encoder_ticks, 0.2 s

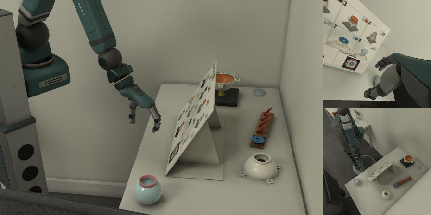R joints 77 25 131 -13 -1, 176 -453 184, -1 0 -100, 23 -97 0, 74, tips 15 2 124, 24 92 126, 6 91 125. Torso joints 679. Base. Camera -597 -1381 887, 60 65 -47, 73 -68 -2
2928,2336,3539,1899,2035,74,15,2,124,24,92,126,6,91,125,679,0,0,2048

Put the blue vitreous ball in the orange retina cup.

2989,2409,3448,1916,2041,75,15,2,124,24,92,126,6,92,125,679,0,0,2048
